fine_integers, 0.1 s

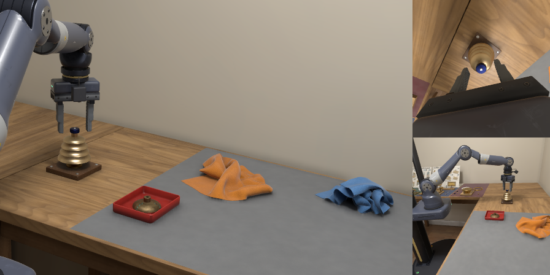R 684 72 918, 0 0 -100, 62 -79 0, 59. Base. Camera -688 -541 1403, 93 19 -31, 22 -97 8
68407,7173,91763,29694,10237,1,5946,0,0,0

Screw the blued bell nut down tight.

68374,7187,92270,29694,10237,1,5946,23,-4,0
